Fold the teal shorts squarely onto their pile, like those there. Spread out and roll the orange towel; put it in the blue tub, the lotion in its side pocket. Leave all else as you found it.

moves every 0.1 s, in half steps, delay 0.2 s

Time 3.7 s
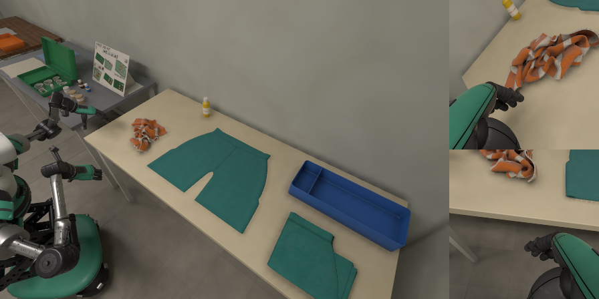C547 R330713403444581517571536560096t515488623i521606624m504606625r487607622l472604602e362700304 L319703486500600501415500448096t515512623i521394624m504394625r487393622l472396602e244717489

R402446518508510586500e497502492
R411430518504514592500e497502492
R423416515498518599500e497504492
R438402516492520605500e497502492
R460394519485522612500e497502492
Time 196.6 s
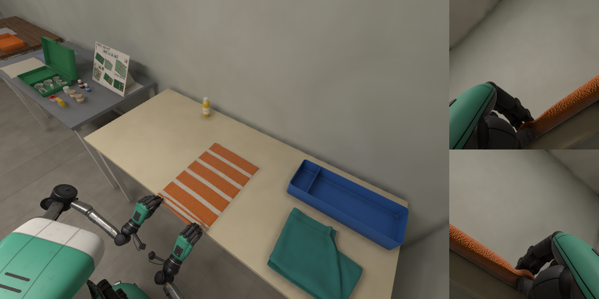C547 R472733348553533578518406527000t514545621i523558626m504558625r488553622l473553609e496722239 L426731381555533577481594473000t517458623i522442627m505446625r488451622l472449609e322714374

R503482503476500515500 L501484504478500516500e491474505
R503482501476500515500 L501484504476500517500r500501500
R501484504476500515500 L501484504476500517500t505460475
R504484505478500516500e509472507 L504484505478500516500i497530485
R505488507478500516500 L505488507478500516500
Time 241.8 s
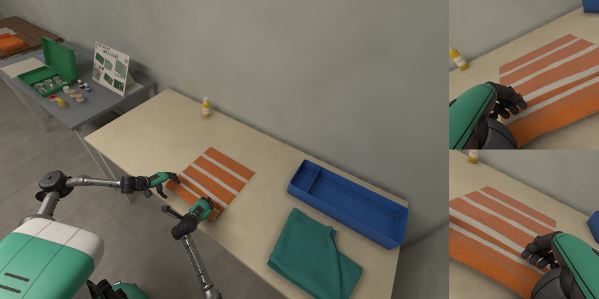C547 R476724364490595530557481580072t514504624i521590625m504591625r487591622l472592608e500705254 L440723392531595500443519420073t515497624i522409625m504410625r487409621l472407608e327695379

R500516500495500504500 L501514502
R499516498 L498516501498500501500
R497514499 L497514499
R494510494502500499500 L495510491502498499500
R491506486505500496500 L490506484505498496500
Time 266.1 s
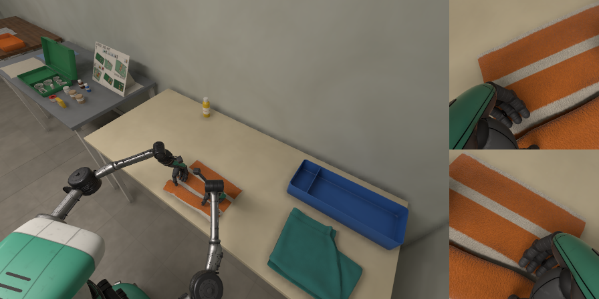C547 R485724376458590486554537576043t515518624i521576625m504576625r488576622l472579609e491695282 L449723403500590456446463424041t514481624i521425625m504425625r487424622l472422610e356689379

R483484476522500484500t500494500i500506500m500505500r500506500l500505500 L483482476522500484500t500506500i500494500m500494500r500494500l500494500
R482484475522500485500t500499500i500501500m500501500r500501500l500501500 L482482475522500484500t500501500i500499500m500499500r500499500l500499500
R482484475520500486500t500494500i500506500m500506500r500506500l500506500 L482484475522500484500t500506500i500494500m500494500r501494500l500495500
R483484476522500485500t500499500i500501500m500501500r500501500l500503500 L483484476520500484500t500501500i500499500m500499500r501499500l500499500
R480492473522500484500t500494500i500506500m500506500r500505500l500505500 L479490471522500484500t500506500i500495500m500494500r500494500l500495499
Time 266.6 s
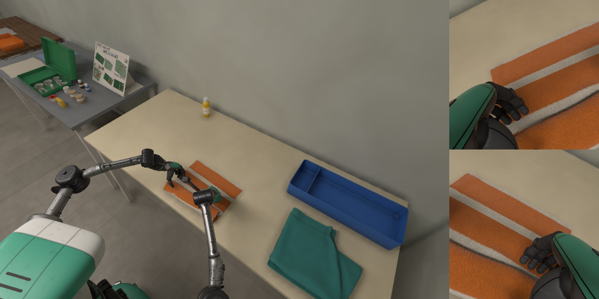C547 R482720372472596504558514580052t515513624i521580625m504581625r487581622l472584610e497698271 L446718399513596475443487419051t515486624i521420625m504420625r487419622l472417610e342688380

R475500467524500483500t500499500i500501500m500501500r500500499l500501500 L474498465524502483500t500501500i500500501m500499500r499500500
R473504461525500482500t500494500i500506500m500506500r500505500l500504499e516510439 L473506461524502483500t500506500i500495500m500494500r500495500l500495499
R473506461525500482500t500493500i500506500m500506500r500507500l500505498 L473506461524500483500t500508500i500493500m500493500r500493500l501497500
R479504471517498488500t500494500 L479504471517500488500
R489502487 L491502486l500498500
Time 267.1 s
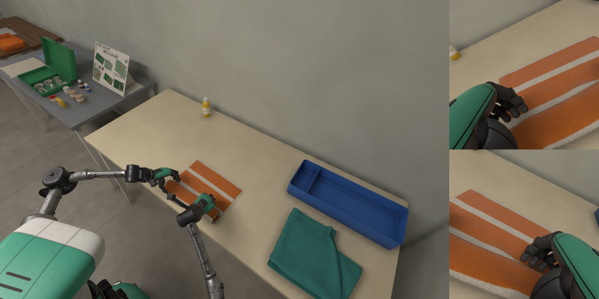C547 R476719364487596526558486580067t515506624i521588625m504588625r487588622l472591609e501701256 L440718391528596496443513419066t515493624i521413625m504412625r487412622l472410609e328691379

Ri500501500 Ll499498499
hold
L500498500500500500500
hold
hold
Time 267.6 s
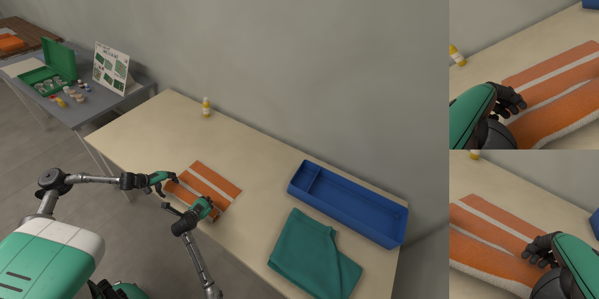C547 R475720363489595528557483580072t515503624i521590625m504590625r487591622l472593608e501702254 L439718390530595499443517420073t515497624i521410625m504409625r487409622l473411609e326691379

R499498498
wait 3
R497512499504500499500t500499500i500502500m500502500r500501500l500501500 L495512493503500497500t500501500i500498500m500499500r500499500l499495498
R497526499507500495500t500498500m500503500r500502500l500502500 L491524488507502495500t500502500m500498500r500498500
R497532497509500495500t500498500i500502500r500502500 L491530486508502493500i500498500m500497500r500498500l499494498e479508495
R499530496509500495500t500498500 L491528488506500494500m500498500
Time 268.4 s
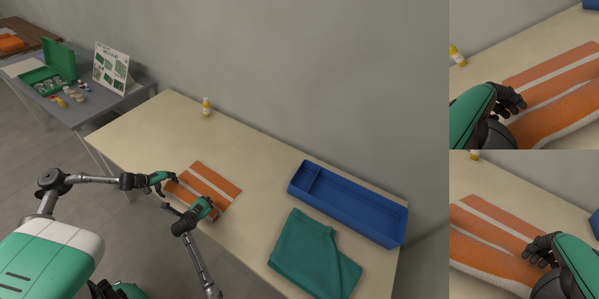C547 R475721363489595530557481580074t515502624i521592625m504591625r487592622l472594607e501703253 L438720389532595500443519420074t515498624i521408625m504409625r487408622l473410609e324693378

R499526496509500495500 L495526491507500495500i500499500
R499522498507500495500 L497524497507500495500
R497520499507500495500 L500520500507500495500
R497520499507500495500t500501500m500499500 L499520498507500495500t500499500i500501500m500501500l501501500
R495518493514502491500 L495516491514500491500
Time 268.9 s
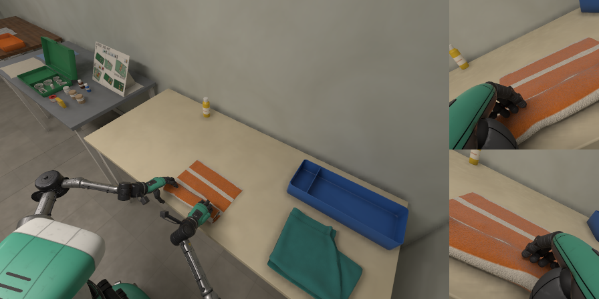C547 R474728362494593536556473578078t515500624i521593625m504593625r487593622l473593608e501707249 L437727388536593506444527422078t515499624i521407625m504407625r487407622l472405607e321695377

R491516486520502484500i500499500r500497500l500499500 L489514487520500484500m500502500r500501500
R487514481524500483500t500501500r500498500l500501500 L488514483524500483500i500501500r500502500
R487514481525500482500i500498500m500498500r500498500l500501500e497516467 L487514481524500483500t500498500i500502500m500502500l500501501
R489514483525500482500t500505500i500498500r500494500l499498501 L489514483524500483500m500502500r500503500l500503502
R489512483525500482500t500503500i500498500m500497500r500498500l499500500 L489514483525500480500t500497500i500502500m500503500l500503501
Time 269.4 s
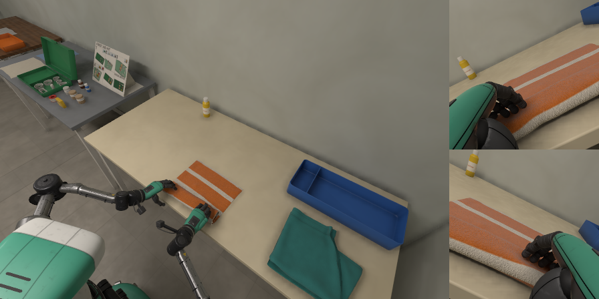C547 R473731360504586550552455572076t515501624i521592625m504593625r487593622l473591608e500711243 L436730386546586520448545428076t515499624i521408625m504408625r487407622l473406607e316700375

R488512483525500482500t500503500i500498500m500499500r500495500l500496501 L488512485525500480500t500494501i500502500m500502500r500507500l500506501
R488512485525500482500t500507500i500495500m500497500r500495500l500496500 L489510487525500482500t500498500i500502500m500503500r500503500l499500500
R488510485525500482500t500502500i500499500m500499500r500497500l499500500 L491512486524500483500t500496500m500501500r500505500l499501500e491520493
R489510487525500482500t500506500i500497500m500497500r500496500l499500499 L491512486524500483500t500492500i500504500m500502500r500504500l499500499e495520491
R491510486524500483500t500499500i500499500m500497500r500499500l500502499 L491512486525500482500t500499500i500501500m500501500r500503500l499499499e495522491
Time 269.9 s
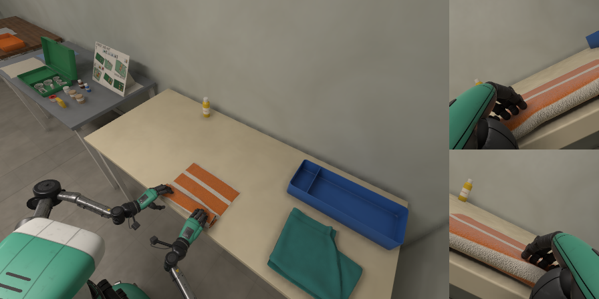C547 R470734357517571568543432560066t515508624i521588625m504590625r487587621l473585610e498717236 L434732382559571538457568440068t515494624i521411625m504411625r487411622l473414610e312707373

R491510486525500482500t500501500i500497500r500498500l500503499 L491510486525500482500t500496500i500504500m500503500r500505500l499500499
R490510484525500482500t500502500i500499500m500499500r500496500l499501498 L491510486525500480500t500502500i500502500r500502500l499495498
R488510485525500482500t500507500i500497500m500499500 L491510488525500480500t500498500i500501500m500501500r500504500l499499498
R488506485525500482500t500502500i500496500m500495500r500497500l499501499 L491508488525500480500t500493500i500503500m500502500r500504500l499499498
R488506485525500482500t500503500i500497500m500498500r500496500l500498500 L491506488524500483500t500497500i500505500m500505500l500499499
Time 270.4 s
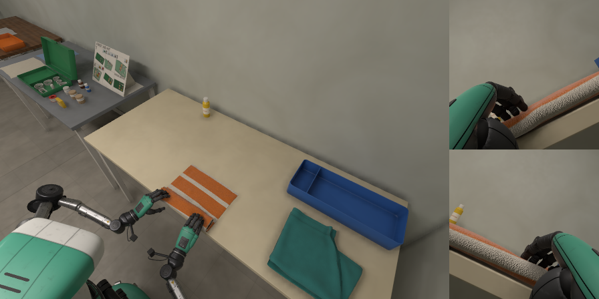C547 R468735353526551582531415543061t515510624i521586625m504587625r487585622l473584610e495723232 L432734379569551552469585458061t515489624i521414625m504413625r487415622l473416611e312713370

R493502492517500488500t499500500i500498500m500498500r500498500l500498500 L495502491515500488500i500505500r500503500l500501500
R497498499t500503500i500495500m500495500r500495500l500496500 L499498496507500495500t500499500i500505500m500505500r500505500l500504500
R501494502504500499500i500495500l500497500 L501496502504500499500i500505500m500505500
R503494501t500504500i500495500m500495500r500495500l500495500 L501494502i500501500m500501500r500505500l500504500
R503494501t500503500i500496500m500495500r500496500e504496505 L501494502t500493500i500503500m500501500r500504500l500504500
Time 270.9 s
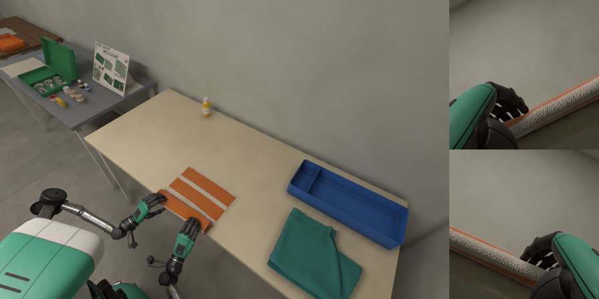C547 R466735351531536588521407530051t515515624i521580625m504582625r487580622l473582609e493726232 L430734378574536558478593470051t515485624i521420625m504419625r487420622l473419609e312716369

R500492500501502497500t500504500i500495500m500495500r500495500l500496500e504494505 L499494503501500497500t500496500i500505500m500505500r500505500l500504500
R500494500t500504500i500495500m500495500r500496500l500497500e503498503 L499494503t500496500m500505500l500503500
R501494502502500499500t500504500i500495500m500495500r500495500l500496500 L501494502t500496500i500505500m500505500r500506500l500504500
R501496502t500504500i500496500m500495500r500496500 L500496500502500499500i500505500m500505500l500504500
R501492502502500499500t500502500i500498500m500499500r500494500l500495500 L501492502t500496500i500505500m500505500r500506500l500504500
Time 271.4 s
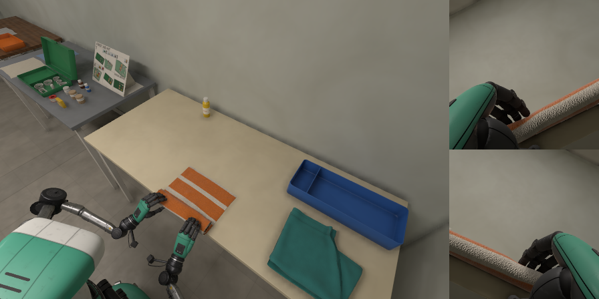C547 R467734352532534589521406528038t515520624i521573625m504574625r487574622l473575609e494726232 L430732378574534558479594472040t515480625i521426625m504425625r487426622l473424609e312716370

R500492500t500507499i500496500m500499500r500494500l500495500 L501492502t500496500i500505500m500505500l500504500
R501490502500500500500t500504500i500495500m500495500 L503492501t500498500i500502500m500501500r500505499l500505500
R503490501t500504500i500495500m500495500r500497500l500497500 L503492501498498501500t500494498i500504499m500502499r500505499l500505500
R503490501498500501500t500503500i500495500m500495500r500496500l500496500 L501490502t500489497i500506498m500503499r500505500l500505500
R501492502t500504500m500495500l500496500 L501490502498500501500t501489497i500506498m500504499
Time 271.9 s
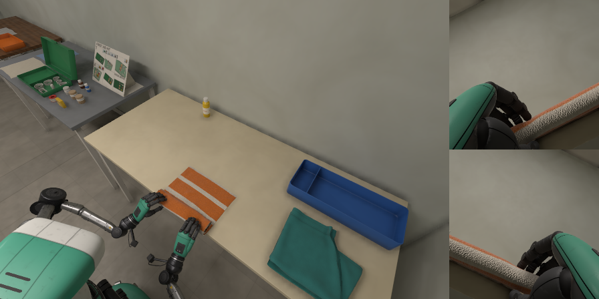C547 R467732352532533589520406528026t515527624i521567625m504569625r487567622l473569609e494725233 L431731379574533558480594472029t515474625i521432626m504430625r487433622l472431609e312716370

R501492502498500501500i500495500m500495500r500495500l500495500 L501490502e501488504
R501492502499500503500t500504500m500495500 L503490501498500501500t500495499
R500490500497500503500t500504500i500494500m500495500r500495499l500495500 L500490500497500503500i500504500
R500492500t500505500m500495500 L500492500495500504500r500502499
R500490500496500501500t500505500i500494500m500494500r500494500l500495500 L500490500t500495499m500502500l500501500
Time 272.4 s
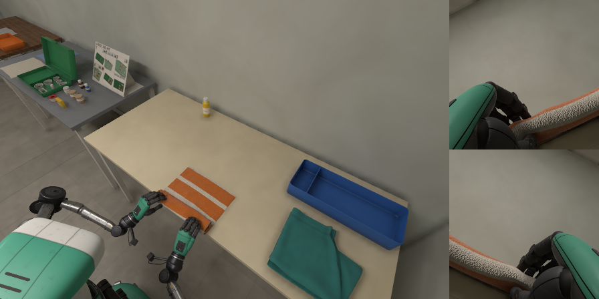C547 R467730353531535588522407529016t515530624i521561626m504562626r487561622l473562609e494724233 L431728379574535558479593470017t516466622i521435624m504433624r487436622l473435609e312713370

R500490500495500504500t500507499i500492499m500494499l500495500 L500490500497500503500i500505499r500502499
R500490500t500506499i500491499m500493499r500495500l500495500 L500492500497500503500t500494499m500503500r500502500l500502500
Rt500503499i500491498m500493499r500494499l500494500
R500498500498500501500i500495499m500493499r500494499l500494500 L500498500i499505499r501503500
R500500500m500492499r500494500l500495500 Lt500493498i499506498m500503499l500501500
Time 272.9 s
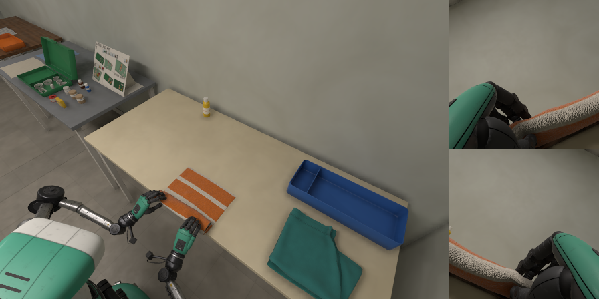C547 R467728353530538587524408532011t515530626i521556627m504556627r487554622l472555609e495723232 L431727379573539557476591467016t516466623i521436625m504434625r487438622l473437609e312712371

Rt500508498i499495498m500497498 Ll500501500
Rt500513497i499492497m501496497
Rt501518496i499490497m501495497r501498499
Rt501520495i499489496
R500502500
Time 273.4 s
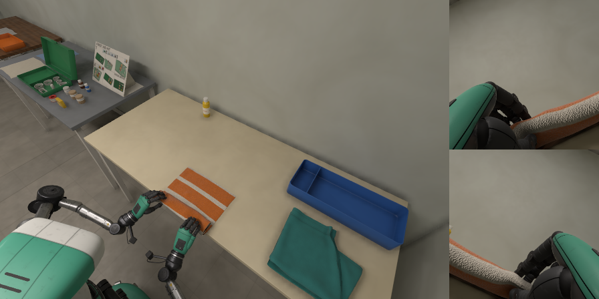C547 R467728353530539587524409533009t515529626i521553626m504553627r487549623l472549610e495723232 L431727379573539557476591467015t516466623i521437625m504435625r488439622l473438609e312712371

hold
hold
hold
R506490504488500509500 L501490504486500509500
R510482509475500518500 L505482507475500518500
R508478510471500521500 L505478509470500522500i500505499
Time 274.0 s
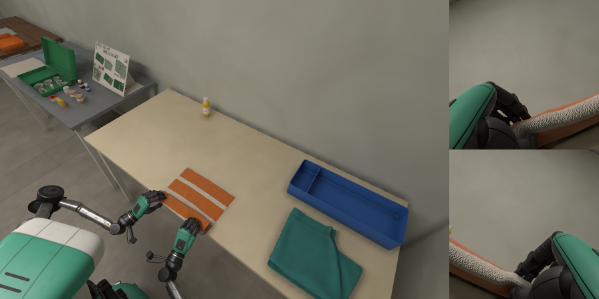C547 R468728353530542586526410536008t515530626i521553626m504553627r487550623l472549610e495722232 L432726380572543555474590464015t516466623i521437625m504435625r488439622l473438609e311711371

R505484509471500521500 L505486507471500521500
R508488510473500518500e514470516 L505488509473500518500
R508488510473500518500 L505488509475500518500i500505499
R507488508473500518500 L506488511475500520500r500502500l500501500
R505488509473500520500 L508488510473500520500i500505499
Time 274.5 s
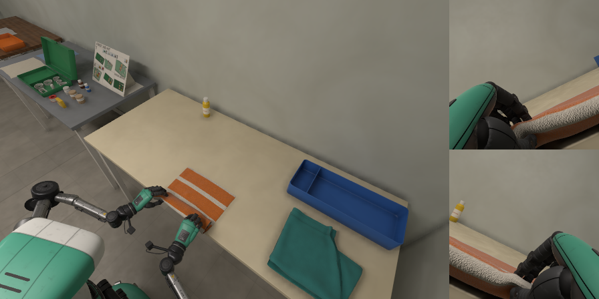C547 R470725355520567572540427556008t515530626i521552626m504553626r487549622l472549610e499715236 L433724381562567541460572444015t516466623i521437625m504436625r488439622l473438609e311705372

R506490511473500520500 L507490508473500520500t500492498e515468512
R508490510473500520500 L508490510473500520500m500502500
R509490512471500521500 L507490512471498521500i500505499
R509492514470500522500 L509492514470500522500m500503500l500501500
R509494514468500522500e505474538 L510494516468500522500t500491497i500506498r500502499
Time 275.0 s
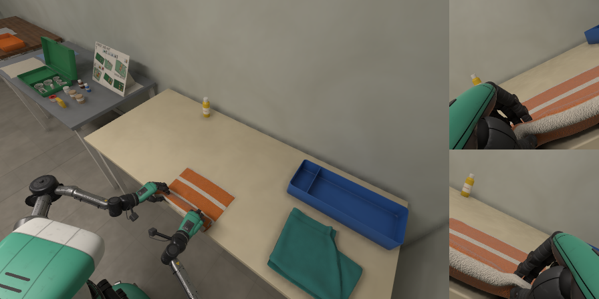C547 R471723358506584554551451571008t515530626i521552626m504552626r487549622l472549610e501710242 L434722383548585523449548429014t516467624i521438625m504436625r488440622l473439609e315698375

R509496514468500522500e504474539 L510494516468500522500t500490497
R509496514468500522500e500478540 L510494516468500522500l500501500
R509496514468500524500e497482544 L512494515468500524500
R512496515468500524500e495484544 L512494515468500524500
R512498515468500522500e494486547 L512496515470500522500
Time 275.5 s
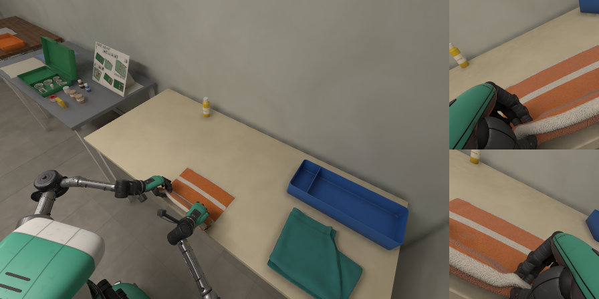C547 R473723360488595528558484580007t515530626i521552626m504552626r488548622l472549610e501704253 L436721386530595497443515420014t516467624i521439625m504438625r488441622l473441609e323692378

R510498516470500522500e492484548 L511498517470500522500
R509502514468500522500 L511502517470498524500
R512504515468500522500 L512500517468498524500
R512504515470500522500 L512500517470500522500
R510504516470500522500 L512502517470500522500
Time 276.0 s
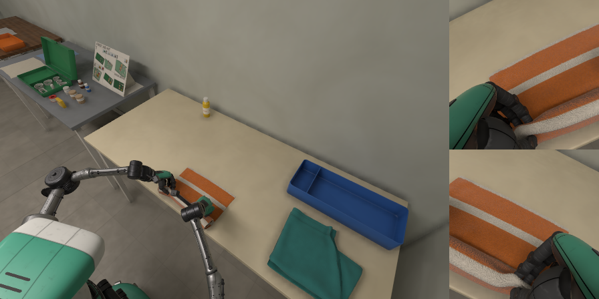C547 R475723363468595500557519580007t514529626i521551626m504552626r488548622l472549610e498700265 L439721389510595470443480420013t516467624i521439625m504438625r488441622l473441609e336690380

R509504514470500522500 L510504516470500522500
R509506512473500520500 L510506516473500520500
R509508512476500517500 L509506514477500519500
R509508512478500516500 L509506514478500516500
R509508512478500515500 L509506514478500516500
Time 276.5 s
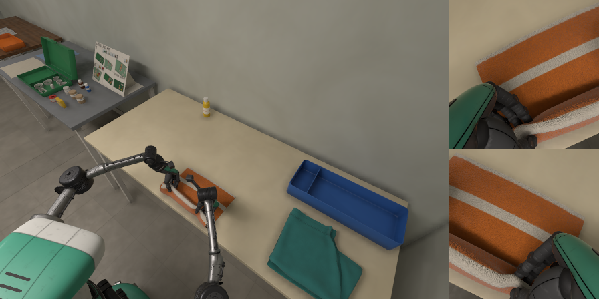C547 R477724366451584477551549571007t514529626i521551626m504551626r488548622l472549610e493698278 L441722392493584446449451429013t516467624i521439625m504438625r488441622l473441609e351689379

R509508512478500515500 L509508514480500516500
R509510512478500515500 L509508512480500516500
R508510510485500512500 L509508512485500512500
R507510508492500507500 L508508510492500507500
R507510508495500504500 L506508511495500504500
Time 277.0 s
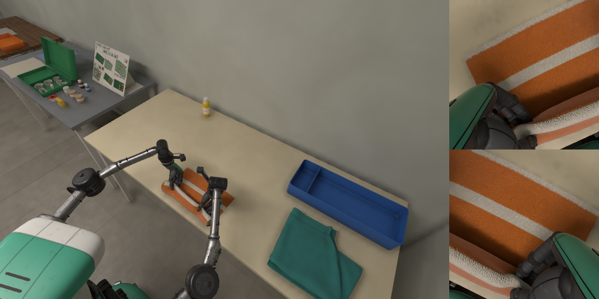C547 R479726368441571462543567560007t514529626i521550625m504551626r488547622l472549610e485694290 L443724395483571432457432440013t516467624i521439625m504438625r488441622l473441609e366688376

R505508509494500502500i499492497 L506508511497500503500
R505504509497500499500t502516496i499496499m500499499r500502500l500503500 L506506511501500502500
R505500507503500497500t501512497i500501499m500502499r500506500l499507501 L505502509504500499500
R506498504507500495500t501504499i500512501m500510500r500513500l500512500 L505500507507500495500t500493498i500503499r499500500l500498500
R506498504509500495500t501509499i500505500m500503500r500508500l500506500 L505498507506500494500t499500500i500498501m500499500r500496500l500494500
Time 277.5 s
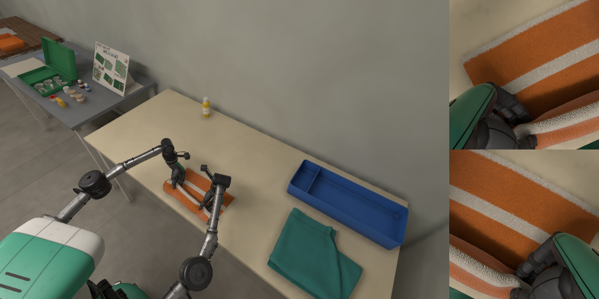C547 R480728371440570461542569559008t515529626i521552626m504553626r488550621l472552610e481693293 L445725398482570431458431441013t516467624i521439625m504438625r488441622l473441609e371688373

R505496507509500495500t500503499i500508499m500507500r500509500l500505499 L505500507506498494500t499506501i500495501m500496500r500492500l500492500
R505496507507500495500t499504498i500503498m500503499r500503500l500504499 L506500506507498495500m500497500
R504496505507500495500t499498498i500508498m500508499r500507500l500507500 L505500509509500495500t499510500i499492500m501492500r500491500l500491500e491492503
R504496505508500493500t499500499i500504499m500502500r500501500l500504500 L505498509509500495500t500504500i500498500m500499500r500498500l500498500
R505496509512500491500t499494499i500506500m500505500r500506500l500507500 L506498511512500491500t500506500i500495500m500495500r500495500l500494500
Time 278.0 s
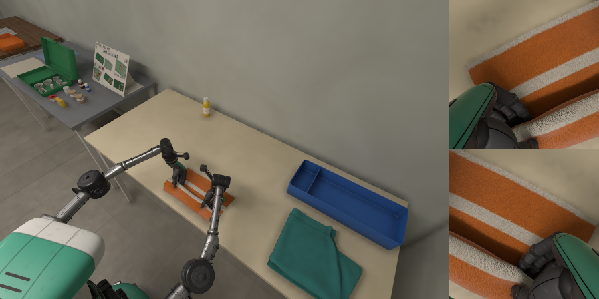C547 R482727372443575465545563563016t515533624i521564625m504563625r488562621l472563609e483693292 L446726400485575435455436437026t515474625i521433626m504432625r487432622l473431609e369688374

R509496514516500490500t500493499i500503501l500506500 L510498511515500488500t500501500i500499500m500499500r500498500l500498500
R512496515517502488500t500488500i500507501m500508500r500510500l500510500 L512498515517500488500t500506500i500493500m500493500r500493500l500492500
R509494514519502487500t500495501i500502501m500503500r500504500l500504500 L509494514517500488500t500501500i500498500m500498500r500499500l500498500
R505488509519500487500t500493501i500506500m500507500r500507500l500507500 L505488509517500488500t500506500i500494500m500494500r500494500l500494500
R503480503519500487500t500497501i500503500m500503500r500503500l500503500e522498473 L503480503519500487500t500501500i500499500m500499500r500499500l500499500
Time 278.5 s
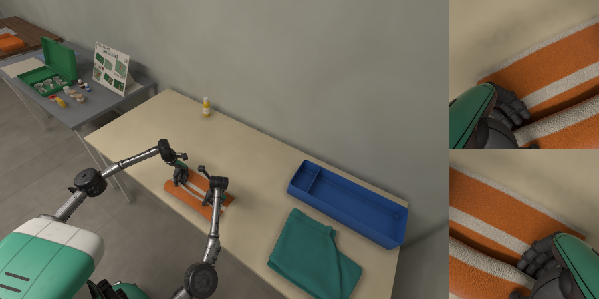C547 R484727376451584476551550570035t515522624i521572625m504572625r488572621l472574609e486694288 L449726404493583445450449430040t515480625i521426626m504426625r487425622l473423610e364687376

R501476502519500487500t500492500i500508500m500508500r500508500l500508500e523496470 L500474500519500487500t500506500i500494500m500494500r500493500l500494500
R499474498519500487500t500498500i500502500m500502500r500502500l500502500 L499474496518500485500t500501500i500499500m500499500r500499500l500499500
R494478489519500487500t500494500i500506500m500506500r500506500l500506500 L491478488518500485500t500506500i500494500m500494500r500494500l500494500
R487480481520500486500t500498500i500502500m500502500r500502500l500502500 L486480480520500484500t500502500i500499500m500499500r500499500l500499500
R483484476522500485500t500493500i500507500m500507500r500507500l500507500 L482482475522500484500t501507500i500494500m500494500r500494500l500494499
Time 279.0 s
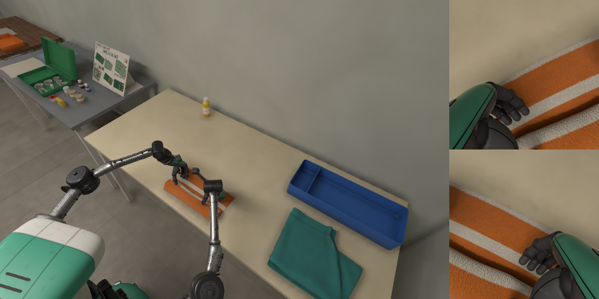C547 R485721377462592491556531577048t515515624i521579625m504579625r488579622l472581609e492694280 L449720404503592460445468423049t514485625i521421626m504421626r487420622l473418610e354687379

R482484475522500484500t501498500i500501500m500502500r500502500l500501500 L482482473522500484500t501502500i500498500m500498500r500498500l500499499e440496505
R483482476522500484500t501494500i500506500m500506500r500506500l500505499 L480484475522500485500t500507500i500493500m500493500r500494500l500494499
R483484476522500485500t500498500i500502500m500502500r500502500l500501500 L480484473522500484500t500502500i500498500m500498500r500498500l500498500
R479494471522500485500t500493500i500506500m500506500r500506500l501503500 L478492468522502484500t500506500i500494500m500494500r500494500l500497500
R476500464524500483500t500498500i500502500m500502500r500502500l500502500 L474500465524502483500t500503500i500497500m500497500r500497500
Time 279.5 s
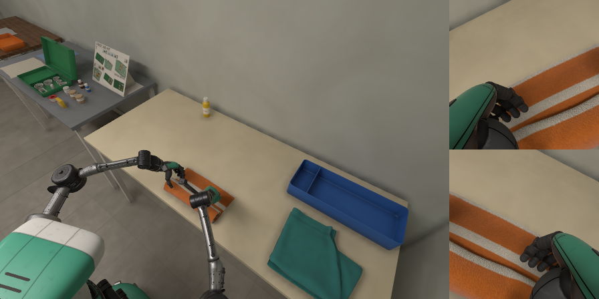C547 R481717371475596510558507581062t515508624i521586626m504586625r488586622l472588609e498697268 L445716398517596480443493418064t515492625i521414626m504414626r487414622l472411609e339687380

R473504461525500482500t500494500i500506500m500506500r500506500l500506498 L473506461524500483500t500506500i500495500m500495500r500494500l500497499
R474504463524500483500 L474506463522500484500l500496499
R481504477514500491500l500503499 L482502475513500489500
R493502492505500496500 Lm500499500l500498499
hold
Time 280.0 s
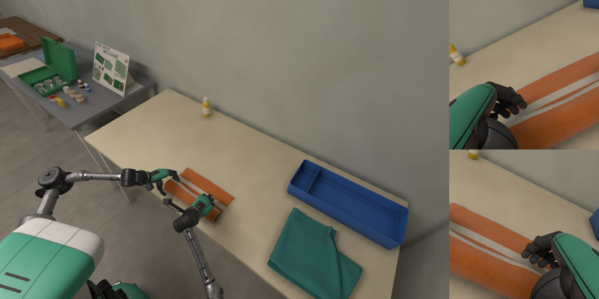C547 R475718363489595529558482580075t515502624i521592626m504592625r487593622l472594607e501701255 L439717390531595498443517420075t515499625i521408626m504408626r487407622l472406608e326690379

hold
Ll500501500
R499498498 Ll500501501
L499498498l500501501
L499496498
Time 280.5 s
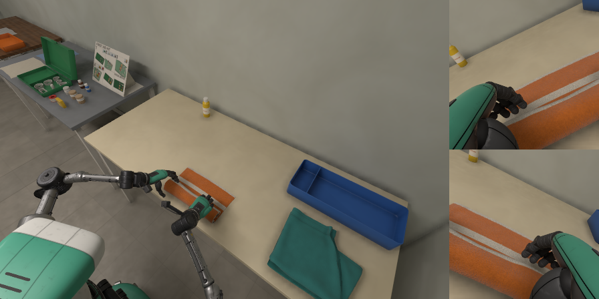C547 R475718364489595529558482580076t515502624i521592626m504592625r487593622l472594607e501701255 L439717390531595498443517420076t515499625i521408626m504408626r487407622l472407607e326690379

Ll500499500
L500498500
hold
hold
R497512497504498499500t500499500 L498514494505502496500i500499500m500499500
R496526495507498495500i500501500m500501500r500501500l500501500 L495526491509502495500t500501500r500499500l500498499
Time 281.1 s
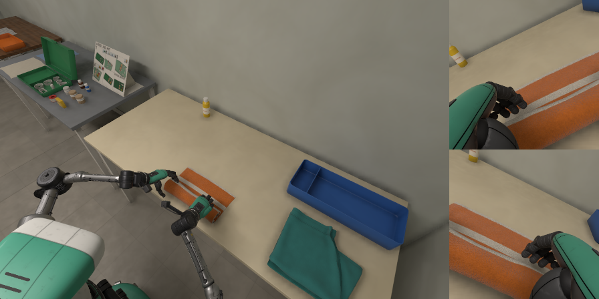C547 R475718364489595529558482580076t515502624i521592626m504592625r487593622l472594607e501701255 L439717390531595498443517420076t515499625i521408626m504408626r487407622l473407608e326690379

R495534493508500493500 L492534490511500494500e482512496
R496530495510500492500 L495532491510500492500e483510495
R499528496509500495500 L495528493508500493500
R499524498507500495500 L499524496507500495500
R497522499505500496500e501506491 L497524499508500497500
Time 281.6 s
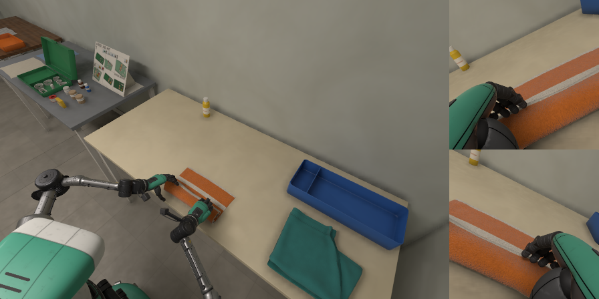C547 R475725363494593536556474579078t515500624i521593626m504593625r487594622l473593608e501705250 L438724389536593506444527422078t515500625i521407626m504407626r487406622l473408608e322693378

R497522499507500495500r500499500l500501500e500506489 L497522499507500495500t500499500r500501500
R495518493514500491500i500499500m500499500 L494518494514500491500t500497500m500501500r500506500l499502501
R490514484520500486500t500501500 L490514484520500484500t500499500r500501500l499498499
R486514480522500484500t500505500i500498500r500495500l500496501 L486514480522500484500t500499500r500504500l499501500
R487514481524500483500t500509500i500496500m500497500r500494500l500496502 L487514481522500484500t500494501i500503500m500502500r500504500l500501500
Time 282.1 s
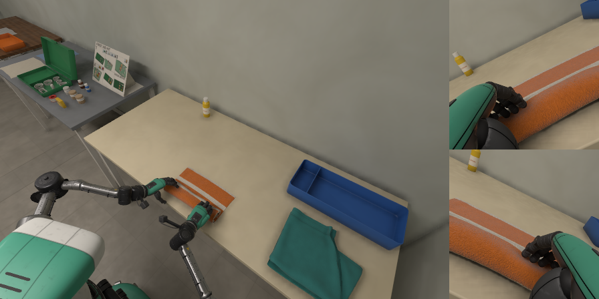C547 R474730362500589545553462575077t515501624i521593626m504593625r487594622l473594607e501708246 L437729388543589516446539425076t515498625i521407626m504408625r487408622l473409609e319697377

R488514483524500483500l500496501 L488514483524500483500t500501500i500499500m501500500r500501500l500497499
R487514481524500483500t500499500i500499500r500500501l500501500 L488514483524500483500t500497500i499500500m500501500r500503500l499498499
R488512483524500483500t500495500r500501500l500501500 L489512483524500483500t500502499m500501500r500500499l499496499
R488512485525500482500t500497500i500499500m500497500r500499500 L489512483524500483500t500501500i500499500m500501500r500503500l500501500e491520493
R488512485525500482500e493520481 L488512485524500483500t500496500i500503500m500503500r500504500
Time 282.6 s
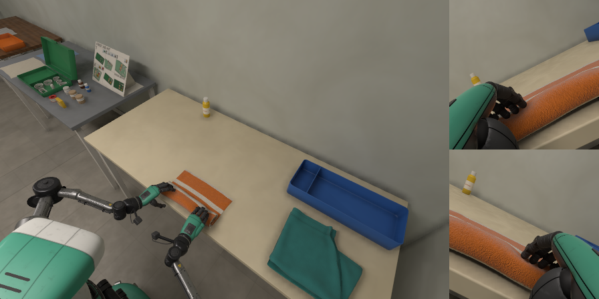C547 R471732358513577563546439565070t515505625i521590625m504591625r487591622l473592608e499714238 L435731384555576533454561436073t515496625i521407626m504409625r487409621l472410609e314703374

R488512485525500482500t500502500i500498500r500498500l500499500 L490512484525500482500t500497500m500504500r500503500l500501500
R490510484525500482500t500504500m500499500r500494500l500495501 L491512486525500480500m500503500
R490510484525500482500t500508500i500496500m500498500r500494500 L491512486525500480500t500498500i500503500m500504500r500503500l500501500
R490510484525502482500t499500500i499500500m501500500r500497500l500498500 L489510487525500482500
R491508486525502482500t500503500i500497500m500498500r500496500l500497500 L491508486525500482500t500497500i500503500m500505500r500504500l500503501
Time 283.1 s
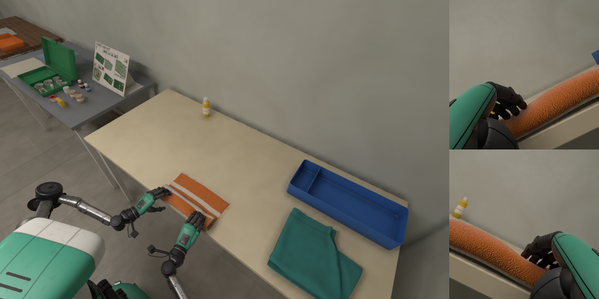C547 R469734354524558578534420549065t515509624i521588625m504588625r487587622l473587609e497720233 L433733381566557548465581452067t515493625i521410626m504412625r487412621l473411609e312710372

R491508486525500482500t500501500m500498500r500498500l500499500 L491508486525500480500i500503500
R491506486524500483500t500501500i500499500m500499500r500497500l500499500 L491506486523500481500t500497500i500503500m500505500r500505500l500505500
R493504492517500489500t500506500i500497500m500498500r500497500l500498500 L495502491515500488500t500497500i500503500e508508499
R497498499t500504500i500495500m500495500r500495500l500495500 L499498498507500495500t500497500i500503500m500505500r500505500l500504500
R501494502504500499500t500504500r500495500 L501496502t500497500i500503500r500504500l500503500
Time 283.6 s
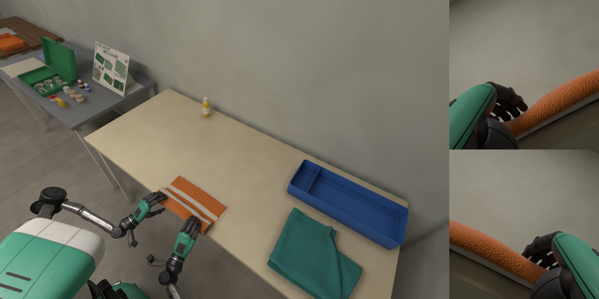C547 R466735351531537588522408531060t515511625i521586625m504587625r487584622l473585609e494725232 L431733378573536558478593470058t515489625i521415626m504417626r487417621l473416609e313715370

R503494501t500504500i500495500m500495500r500495500l500496500 L501496502502500499500t500497500i500504500m500505500r500505500l500505500
R503494501i500495500m500495500r500496500 L501494502t500497500r500504500
R503494501501500497500t500503500i500495500m500495500r500495500l500495500 L501494502501500497500t500496500i500504500m500506500r500505500l500504500
R501494502t500503500i500495500m500495500r500496500 L501494502t500496500i500505500r500504500
R501494502502500499500t500504500i500495500m500495500r500495500l500495500 L501494502502500499500t500496500i500505500m500506500r500505500l500504500
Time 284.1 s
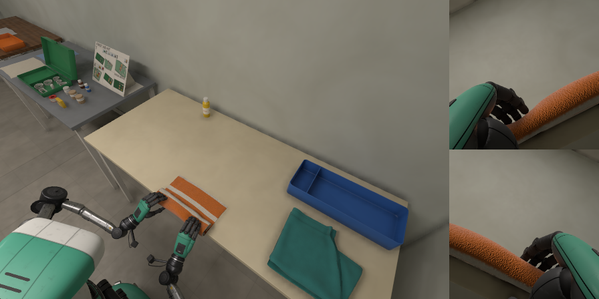C547 R467733352531535588521407529046t515517625i521579626m504579625r488577622l473578609e494725232 L431732378574534558479594472048t515485625i521420626m504423626r487423622l473422609e313714370

R500494500502500499500t500504500i500495500m500495500r500496500 L501494502t500495500i500506500r500504500
R500494500t500504500i500495500m500495500r500494500l500495500 L501494502502500499500t500495499i500506499m500505499r500505500l500505500
R503492501t500504500i500494500m500495500 L501494502t500495499i501507499r500505500
R503492501t500503499i500498499m500499499r500495500l500496500 L503494501t500498499i500502499m500502499r500506500l500505500
R501492502t500508498i500496499m500498499r500495500l500496500 L503492501498500501500t500495499i500502499m500502499r500505500l500504500
